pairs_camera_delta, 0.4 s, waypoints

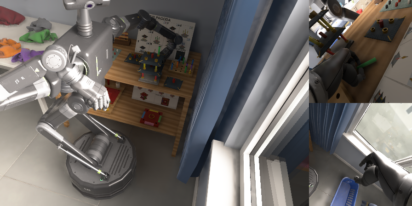R -206 12 816, -8 71 70, 98 16 -6, 23, tips 15 20 125, 15 73 125, 7 44 74, -10 40 66, -22 39 59. L 41 -305 1737, -17 62 76, 73 -44 52, 1, tips 18 -34 106, 19 -57 107, 7 -44 64, -10 -42 57, -22 -41 53. Base. Camera 1757, 8 -71 -70

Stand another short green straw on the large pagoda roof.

R: position x=+0 y=+0 z=+0 rotation rx=+0.1 ry=+0.0 rz=+0.0 thumb thumb_x=+0 thumb_y=+0 thumb_z=+0 index index_x=+0 index_y=+0 index_z=+0 middle middle_x=+0 middle_y=+0 middle_z=+0 ring ring_x=+0 ring_y=+0 ring_z=+0 little little_x=+0 little_y=+0 little_z=+0 | L: position x=+1 y=-13 z=-11 grip=-1 thumb thumb_x=+0 thumb_y=-3 thumb_z=-2 index index_x=+1 index_y=+4 index_z=-2 middle middle_x=+0 middle_y=+0 middle_z=+0 ring ring_x=+0 ring_y=+0 ring_z=+0 little little_x=+0 little_y=+0 little_z=+0 | base forward=+0 left=+0 turn_left=+0.0
